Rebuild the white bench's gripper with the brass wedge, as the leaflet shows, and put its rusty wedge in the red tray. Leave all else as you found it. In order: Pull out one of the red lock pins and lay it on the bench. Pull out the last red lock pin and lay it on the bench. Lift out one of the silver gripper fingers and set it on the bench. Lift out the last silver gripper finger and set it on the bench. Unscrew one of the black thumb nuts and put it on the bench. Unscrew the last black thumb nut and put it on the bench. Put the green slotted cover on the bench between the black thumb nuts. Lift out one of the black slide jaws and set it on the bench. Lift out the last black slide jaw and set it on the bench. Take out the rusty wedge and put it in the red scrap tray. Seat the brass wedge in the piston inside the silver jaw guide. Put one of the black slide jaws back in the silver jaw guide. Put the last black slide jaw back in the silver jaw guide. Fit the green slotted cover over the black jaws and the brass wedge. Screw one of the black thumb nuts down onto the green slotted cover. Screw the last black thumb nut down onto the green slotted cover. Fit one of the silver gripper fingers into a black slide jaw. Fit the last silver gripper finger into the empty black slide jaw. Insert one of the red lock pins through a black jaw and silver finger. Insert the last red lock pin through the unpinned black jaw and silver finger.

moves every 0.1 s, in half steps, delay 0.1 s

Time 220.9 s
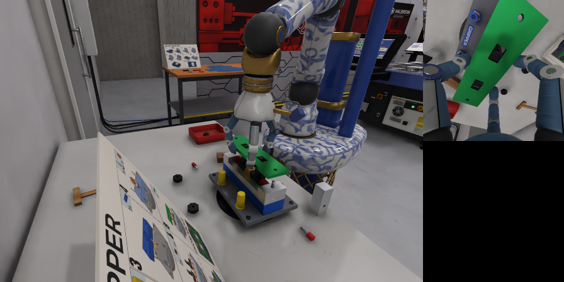C526 R522563362499600501409499459070t500454647i536521646m465521646e573477421

R501520502
R501510502
hold
hold
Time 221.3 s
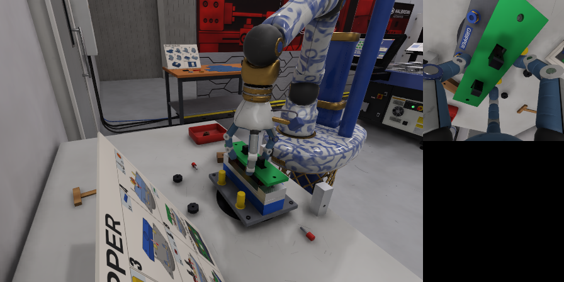C526 R522567362499600501409499459070t500454647i536521646m465521646e573478420

hold
R498498501499500498500
R497500499501500497500
R498506501501500497500
R500510500
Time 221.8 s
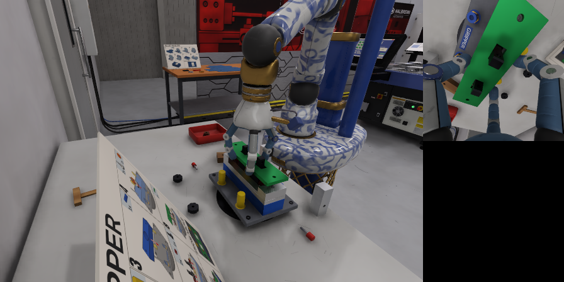C526 R522567362500600501409500459070t500454647i536521646m465521646e572478419

hold
R500502500
hold
hold
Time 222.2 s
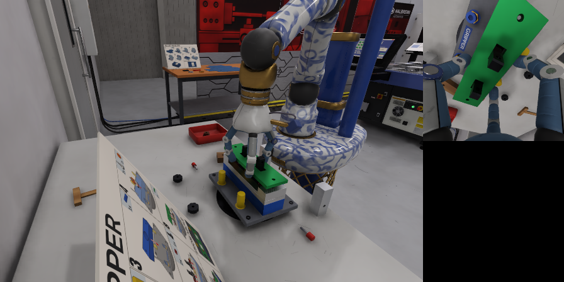C526 R522569362500600501409501459070t500454647i536521646m465521646e572478419

R500502500
R500504500
R498504501
R498502501
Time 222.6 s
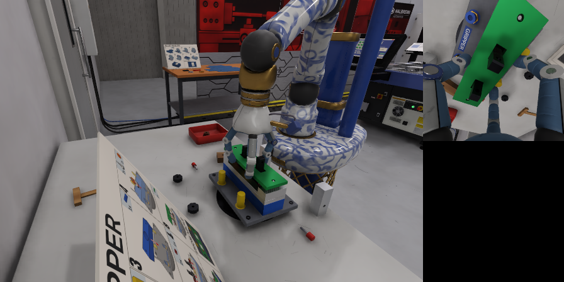C526 R522570362500600501409501459070t500454647i536521646m465521646e572478419

R501500502
R504498502i494496499m506496499
R501498502
R498500501
